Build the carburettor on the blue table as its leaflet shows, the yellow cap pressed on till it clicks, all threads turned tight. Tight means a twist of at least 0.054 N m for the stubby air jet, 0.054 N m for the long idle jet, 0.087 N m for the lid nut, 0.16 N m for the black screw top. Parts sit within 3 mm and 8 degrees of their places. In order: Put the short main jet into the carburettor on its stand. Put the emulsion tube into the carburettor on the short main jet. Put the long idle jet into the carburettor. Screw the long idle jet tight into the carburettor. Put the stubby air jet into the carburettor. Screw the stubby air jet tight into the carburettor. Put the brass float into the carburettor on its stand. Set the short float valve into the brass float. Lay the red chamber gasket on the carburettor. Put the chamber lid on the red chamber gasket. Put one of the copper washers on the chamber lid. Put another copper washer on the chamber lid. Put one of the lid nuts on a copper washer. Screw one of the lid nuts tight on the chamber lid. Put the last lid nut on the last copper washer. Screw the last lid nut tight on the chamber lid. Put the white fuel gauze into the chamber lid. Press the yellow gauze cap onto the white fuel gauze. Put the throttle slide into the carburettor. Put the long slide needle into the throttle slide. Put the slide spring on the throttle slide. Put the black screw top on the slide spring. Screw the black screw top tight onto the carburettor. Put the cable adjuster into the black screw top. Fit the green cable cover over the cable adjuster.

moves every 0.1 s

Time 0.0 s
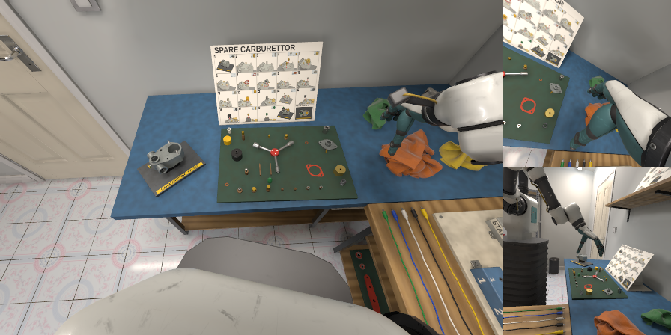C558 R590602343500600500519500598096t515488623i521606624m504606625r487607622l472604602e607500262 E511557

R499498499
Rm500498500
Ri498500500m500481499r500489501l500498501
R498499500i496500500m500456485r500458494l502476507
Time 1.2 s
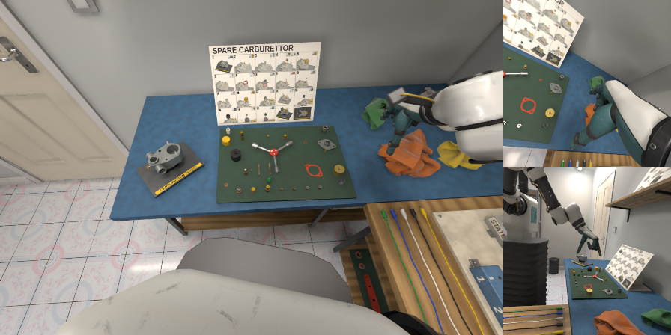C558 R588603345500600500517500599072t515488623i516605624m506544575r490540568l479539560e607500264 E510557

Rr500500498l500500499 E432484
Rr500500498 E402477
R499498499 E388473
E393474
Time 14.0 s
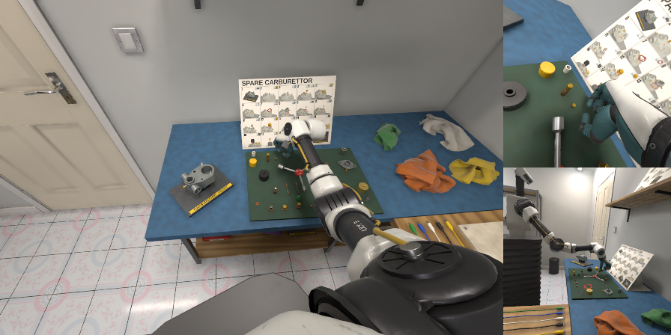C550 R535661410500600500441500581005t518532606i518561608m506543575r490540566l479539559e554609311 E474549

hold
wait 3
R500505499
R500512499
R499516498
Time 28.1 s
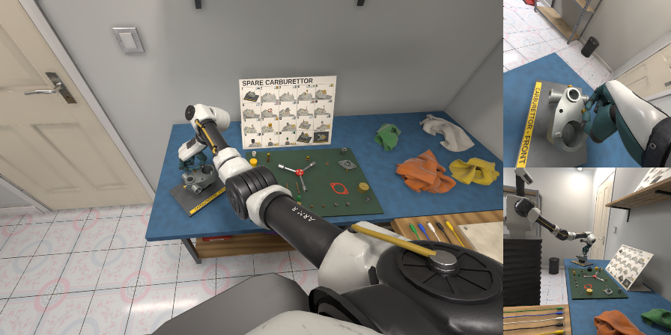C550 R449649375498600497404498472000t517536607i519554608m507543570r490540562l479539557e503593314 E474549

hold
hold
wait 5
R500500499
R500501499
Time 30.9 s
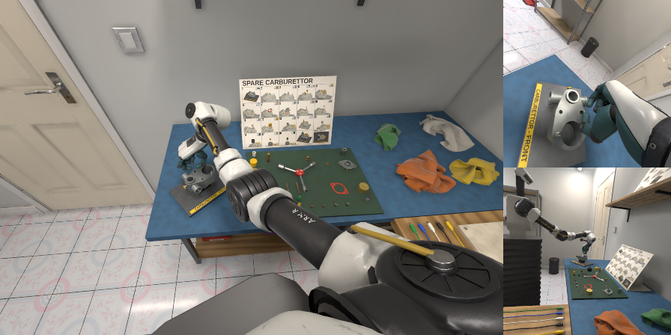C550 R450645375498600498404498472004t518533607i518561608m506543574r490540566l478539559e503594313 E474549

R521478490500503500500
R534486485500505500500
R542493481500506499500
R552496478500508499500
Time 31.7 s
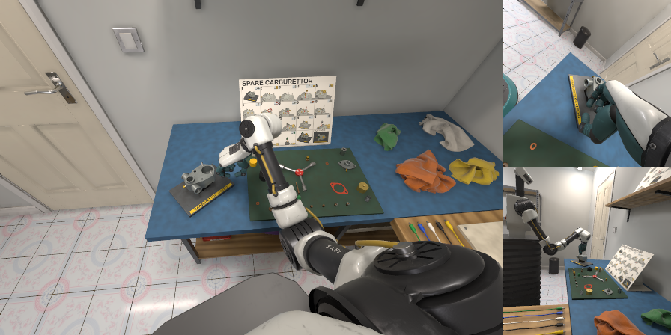C550 R490639360499600500400499492004t518533607i518561608m506543574r490540566l478539559e533621297 E474549

R564501473500509499500
R561505475499509500500
R556512476499508500500
R544526481499506500500
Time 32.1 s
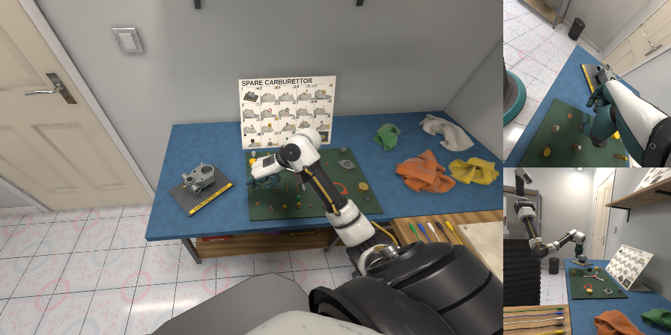C550 R514643350500600500400500504004t518532607i518561608m506543574r490540566l478539559e571620288 E474549

R530538486500504500500
R515535493
R505525497500501499500
R500517500
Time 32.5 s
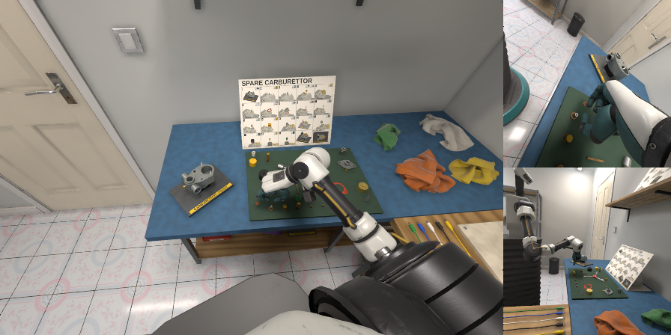C550 R520656348500600500400500506004t518532607i518561608m506543574r490540566l478539559e581617280 E474549

R499514499
R500507500500500500500
hold
hold
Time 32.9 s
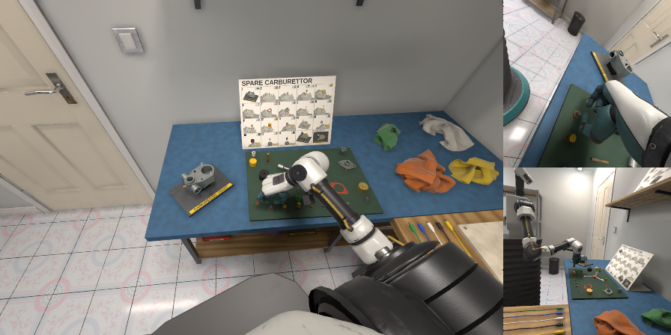C550 R520659348500600500400500506004t518532607i518561608m506543574r490540566l478539559e580619279 E474549

R499499499
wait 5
R499499501
hold
hold
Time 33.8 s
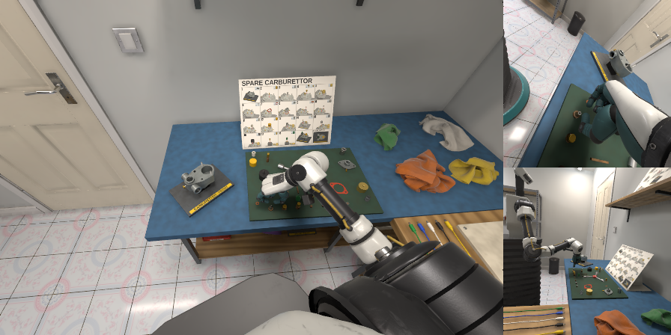C550 R520659348500600500400500506004t518532607i518561608m506543574r490540566l478539559e579619279 E474549

hold
R498504500
R498510500
R497512500
R498510500
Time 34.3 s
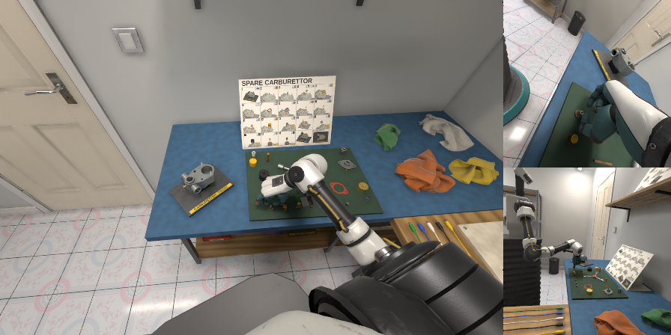C550 R519663348500600500400500506004t518532607i518561608m506543574r490540566l478539559e577621278 E474549

R499507500
R499506499
R499503499
hold
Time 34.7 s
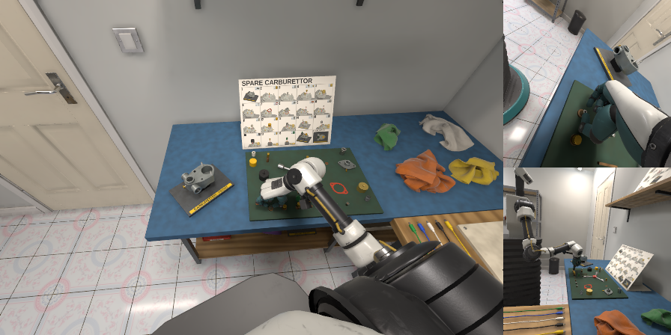C550 R519666348500600500400500506004t518532607i518561608m506543574r490540566l478539559e575622277 E474549

hold
Rt500505500i501495500
hold
Ri500495500
Ri500495500
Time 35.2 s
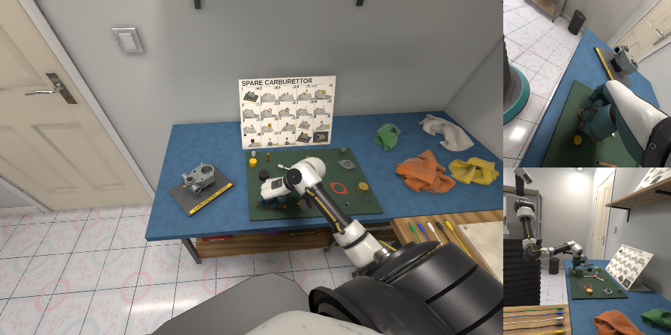C550 R519666348500600500400500506000t518537607i519557608m506543574r490540566l478539559e575622277 E474549

Ri500495500
Rt500497499i500499499
Rt500499499m500500499r500500499l501500499
Rt500501499i500498499m500500498r500500498l501500498
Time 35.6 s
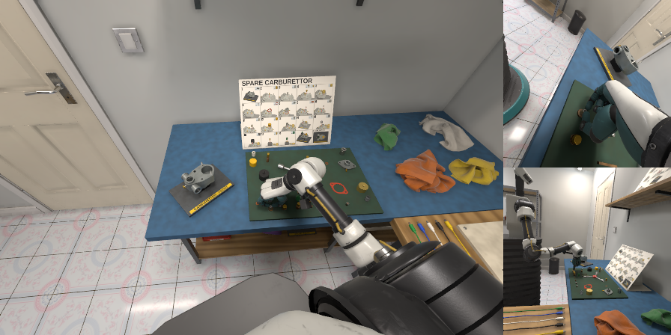C550 R519666348500600500400500506000t518535606i519555607m506543574r490540566l479539559e575622277 E474549

Rm500500497r500500497
Rt500500501i500497500m500500501r500500501l500500501
Rt500502499i500500499m500500501r500500501l500500501
Rm500501500r499500500l500501500
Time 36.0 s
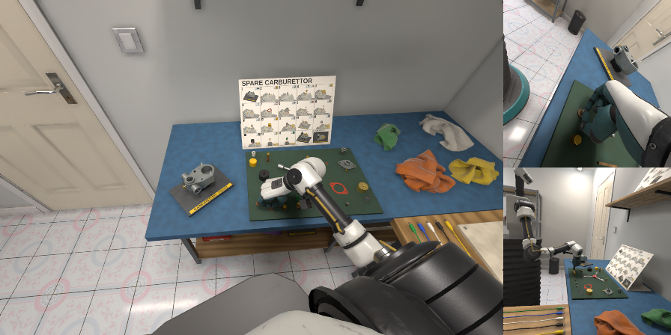C550 R519666348500600500400500506000t517535607i519553608m506543573r490540565l479539559e575622277 E474549

Rt500503498i500499499r500500498l500500498
R499498499t500502499m500500498l500500498
R499494499
R499489500r500501499
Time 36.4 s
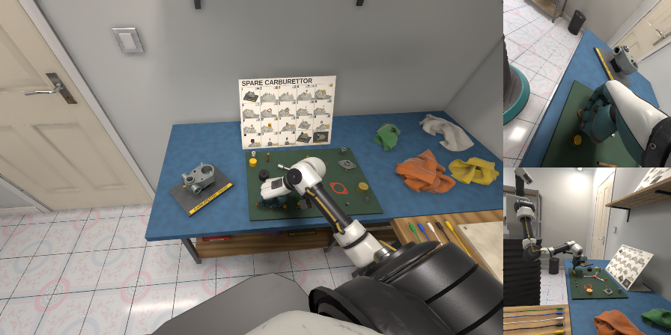C550 R519665348500600500400500506000t517536606i519554608m506544571r490540563l479539557e576621277 E474549

R499485500m500500499
R498481500
R495469501
R488455504500498500500
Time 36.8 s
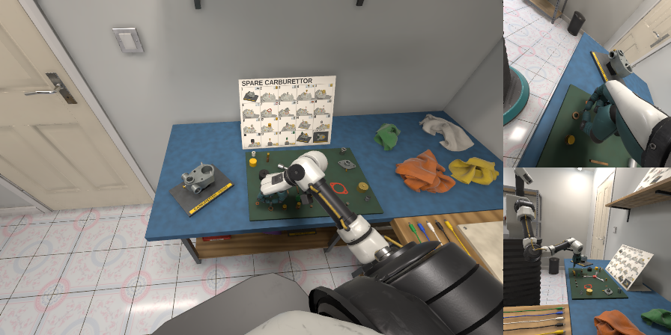C550 R519657348500600500400500506000t517536606i519554608m506544570r490541563l479539557e578619280 E474549

R475451509500496500500
R463455514500495500500
R451467519500494500500
R444480521500493500500
